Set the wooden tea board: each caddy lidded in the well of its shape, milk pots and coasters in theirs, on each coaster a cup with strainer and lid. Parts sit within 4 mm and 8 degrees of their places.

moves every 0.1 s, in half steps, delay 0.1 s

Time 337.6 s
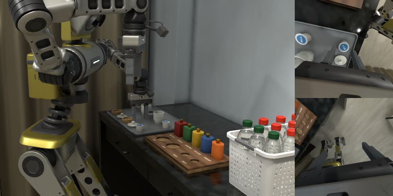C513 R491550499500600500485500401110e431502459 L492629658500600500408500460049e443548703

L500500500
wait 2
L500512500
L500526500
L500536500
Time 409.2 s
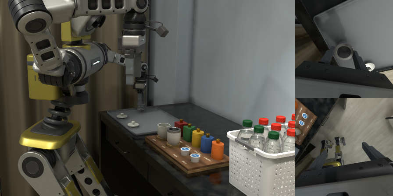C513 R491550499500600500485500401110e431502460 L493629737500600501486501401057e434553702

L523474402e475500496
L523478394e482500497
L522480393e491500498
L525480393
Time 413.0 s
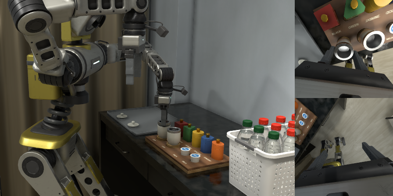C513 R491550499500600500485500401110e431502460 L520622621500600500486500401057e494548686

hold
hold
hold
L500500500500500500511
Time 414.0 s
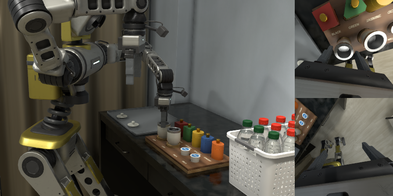C513 R491550499500600500485500401110e431502460 L520623621500600500486500401068e494548686

L495460506
L482454527
L468462551
L455484571
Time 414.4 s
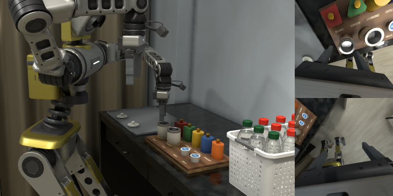C513 R491550499500600500485500401110e431502460 L517614627500600500486500401068e486546691

L445506584500500500460
L440520588500500500460
L441524586502500501460
L443526587
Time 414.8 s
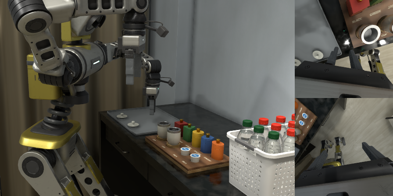C513 R490550499500600500485500401110e431502460 L504617646500600500486500401026e461549702

L443528587e366516513
L441530586e369512503
L444528583e381502491
L450528578e400492486
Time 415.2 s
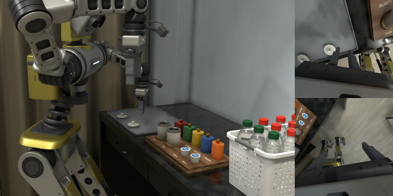C513 R490550499500600500485500401110e431503460 L490624666500600500486500401026e433550702

L459528567500500500500e422494483
L469526547e453494486
L480524530e473498492
L491514515
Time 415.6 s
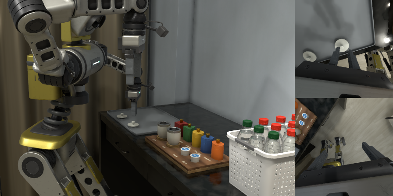C513 R490550499500600500485500401110e431503460 L484629675500600500486500401026e421549699

hold
hold
hold
hold
L500512500
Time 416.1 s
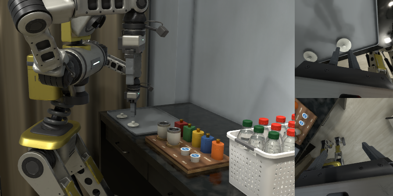C513 R491550499500600500485500401110e431503460 L484630676500600500486500401026e421549699

L500526500
L500536500
L499538502
L500532500
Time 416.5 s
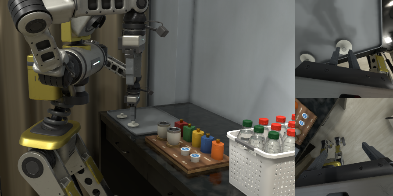C513 R491550499500600500485500401110e431503460 L484637676500600500486500401026e424549701

L500522500
L500512500
L500506500
hold
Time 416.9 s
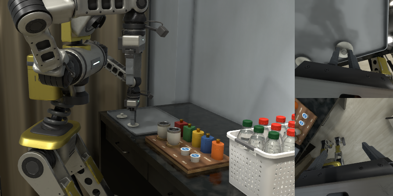C513 R491550499500600500485500401110e431503460 L484640676500600500486500401026e426549701

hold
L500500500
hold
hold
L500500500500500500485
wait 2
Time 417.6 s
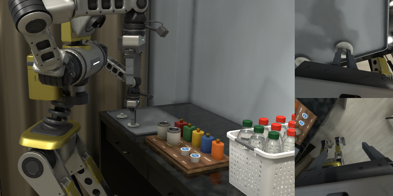C513 R491550499500600500485500401110e431503460 L484640676500600500486500401015e426549701

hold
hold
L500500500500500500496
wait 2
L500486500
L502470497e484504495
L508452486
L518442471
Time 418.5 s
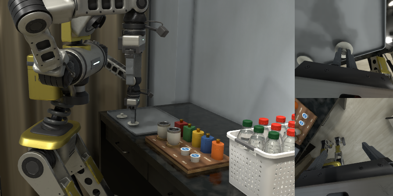C513 R491550499500600500485500401110e431503460 L484636675500600500486500401015e424550700

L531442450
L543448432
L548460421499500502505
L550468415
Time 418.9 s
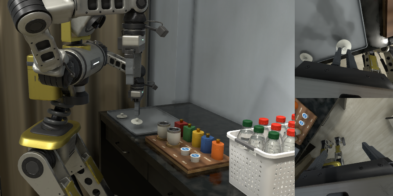C513 R491550499500600500485500401110e431503460 L492624663500600500486500401011e437550703

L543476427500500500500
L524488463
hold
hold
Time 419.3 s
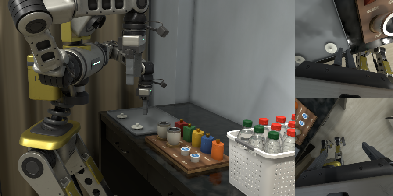C513 R491550499500600500485500401110e431503460 L499620652500600500486500401011e451550703

L500500500500500500515
hold
hold
hold
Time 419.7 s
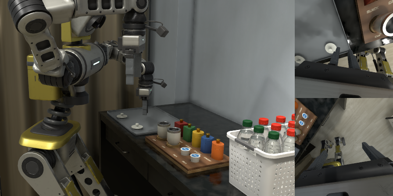C513 R491550499500600500485500401110e431503460 L499620652500600500486500401026e451550703

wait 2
L486514522
L471528544
L463536555
L464536556
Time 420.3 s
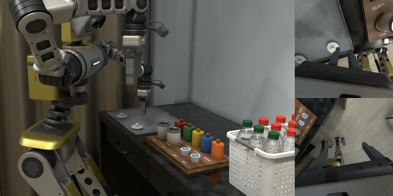C513 R490550499500600500485500401110e431503460 L495624658500600500486500401026e441550703

L471532548
L479522534
L488512519
hold
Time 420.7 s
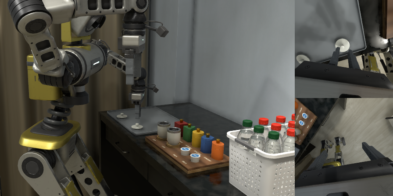C513 R491550499500600500485500401110e431503460 L489630667500600500486500401026e432548702

hold
hold
hold
L500512500
L502526501
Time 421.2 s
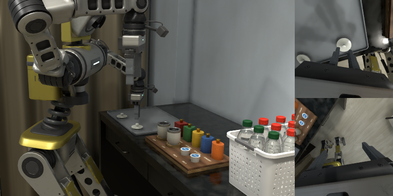C513 R490550499500600500485500401110e431503460 L489631667500600500486500401026e433548702

L502536501e519504502
Re500504500 L500540500e519508502
L500532500
L501520498
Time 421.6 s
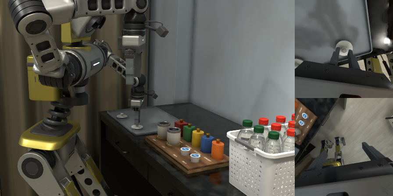C513 R491550499500600500485500401110e431503460 L489638667500600500486500401026e437549703

L500512500
L500506500
L500502500
hold
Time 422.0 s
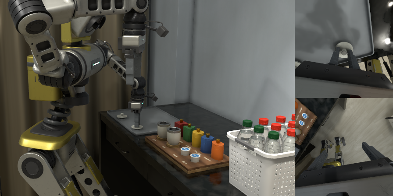C513 R491550499500600500485500401110e431503460 L489640667500600500486500401026e438549703

hold
L500500500500500500485
hold
hold
hold
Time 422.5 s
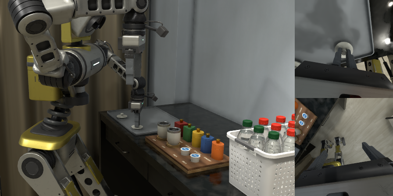C513 R491550499500600500485500401110e431503460 L489640667500600500486500401015e438549703

hold
L500500500500500500496
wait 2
L500486500
L500468500
L502446497
L506430489
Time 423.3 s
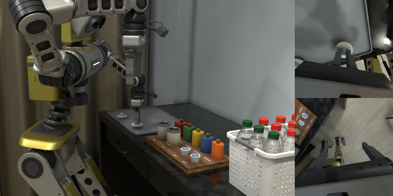C513 R491550499500600500485500401110e431503460 L490633667500600500486500401015e435549703

L519424469500500500500
L533430444
L546446424
L553464415
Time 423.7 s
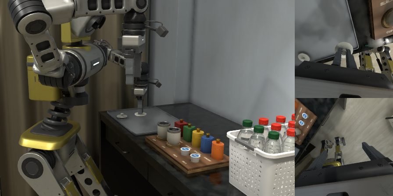C513 R490550499500600500485500401110e431503460 L496619656500600500486500401015e444549704

L556476412
L555480409e635492475
L555482409e631486462
Re500496500 L555484409e620482449
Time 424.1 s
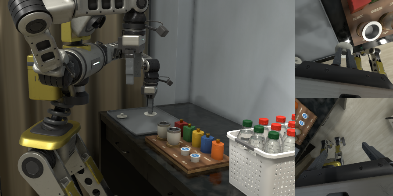C513 R491550499500600500485500401110e431502460 L508614636500600501486501401015e473548698

L555484409
L555484409
L555486409
L554490410
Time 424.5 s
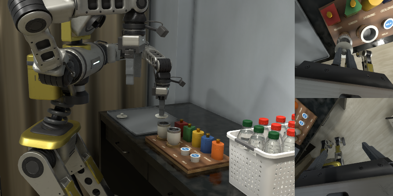C513 R491550499500600500485500401110e431502460 L520611617500600501486501401015e496546683

L548498421e565490426
L540506435
L529514456
L514522475
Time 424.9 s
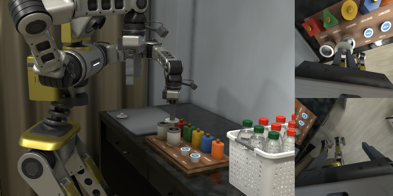C513 R491550499500600500485500401110e431503460 L529613602500600500486500401015e507545670

L505516491
hold
L502500501
hold
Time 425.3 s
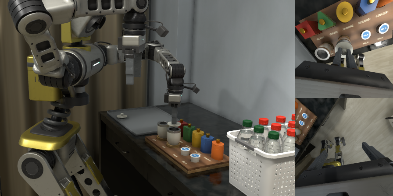C513 R491550499500600500485500401110e431503460 L530614601500600500486500401015e508546669

hold
hold
Re500490497 L500506500
L500512500
L500514500
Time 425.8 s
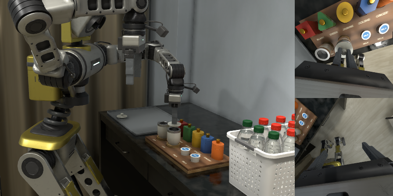C513 R491550499500600500485500401110e431502460 L530615601500600500486500401015e508545668

L500514500
L500512500
L498512499
L500510500
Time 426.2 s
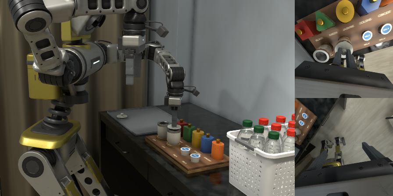C513 R491550499500600500485500401110e431502460 L530618601500600500486500401015e509547668

L500508500
hold
hold
hold
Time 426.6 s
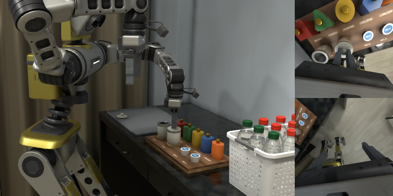C513 R491550499500600500485500401110e431502460 L530619601500600500486500401015e509547668

L500500500500500500511
hold
hold
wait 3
L499480502
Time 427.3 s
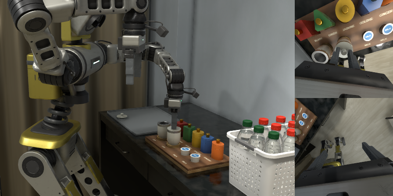C513 R491550499500600500485500401110e431502460 L530619601500600500486500401026e509547668

L497460508
L485456529
L468468554
L456484577
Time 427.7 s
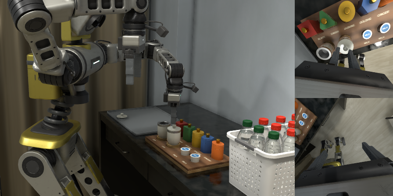C513 R491550499500600500485500401110e431502460 L528612605500600500486500401026e504544675

L449498592
L447508595
L447512595
L447514595
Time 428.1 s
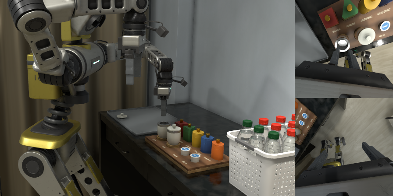C513 R491550499500600500485500401110e431502460 L516612625500600500486500401026e485546692

L445514597
L444514596
L447514595
L447512595
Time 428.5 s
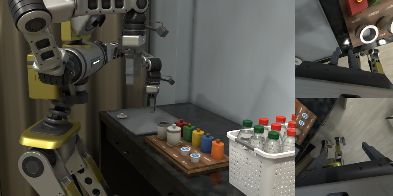C513 R491550499500600500485500401110e431502460 L504615646500600500486500401026e457548703

L447512595e362514505
L447512595
L447514595
L445514597
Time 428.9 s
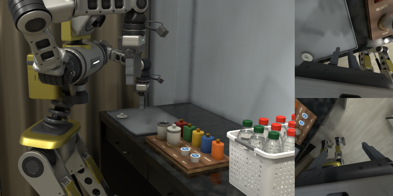C513 R490550499500600500485500401110e431502460 L493617666500600500486500401026e428550701

L447514595e405494470
L447512595e420498466
L445512597e430496466
L447516595e445494470
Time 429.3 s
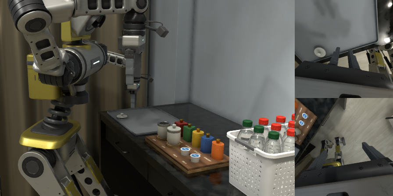C513 R491550499500600500485500401110e431502460 L481620687500600500486500401026e409549694

L448520594e458496475
L454524583e475498483
L462528569e487504490
L475530546
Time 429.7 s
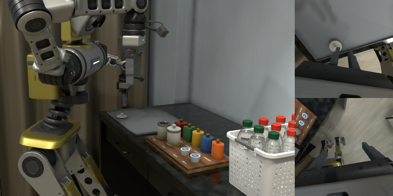C513 R490550499500600500485500401110e431502460 L470625706500600500486500401026e403549690

L485528526
L494518511
hold
hold
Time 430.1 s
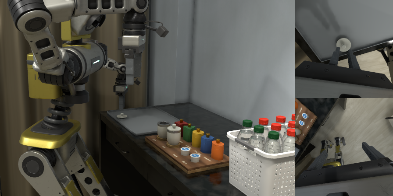C513 R491550499500600500485500401110e431502460 L467630711500600500486500401026e403550690

L500500500
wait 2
L500512500
L500526500
L500536500
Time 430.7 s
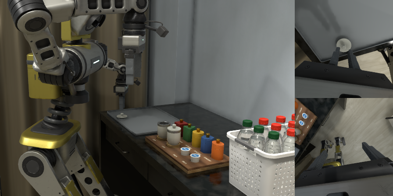C513 R491550499500600500485500401110e431502460 L467632711500600500486500401026e404550691

L500538500e509518505
L500532500
L500522500
L500512500
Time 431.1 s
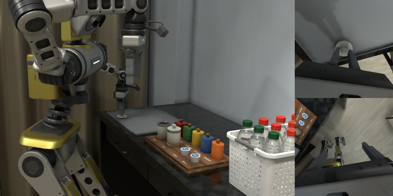C513 R491550499500600500485500401110e431502460 L467639711500600500486500401026e405553692

L500506500
hold
hold
hold
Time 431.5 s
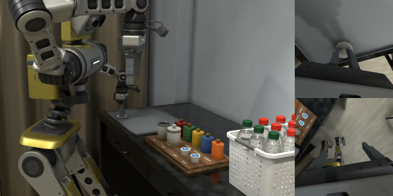C513 R491550499500600500485500401110e431502460 L467640711500600500486500401026e405553692

L500500500500500500485
hold
hold
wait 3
L501486498
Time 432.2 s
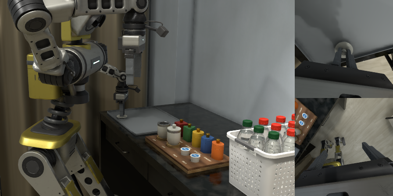C513 R491550499500600500485500401110e431502460 L467640711500600500486500401015e405553692

L505472494
L515466474
L528466451e502498501
L540466432
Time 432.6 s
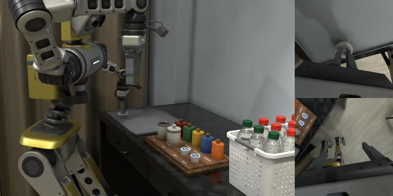C513 R491550499500600500485500401110e431502460 L470634706500600500486500401015e405551692

L547468420
L548472415
L550476415e546510523
L552476413
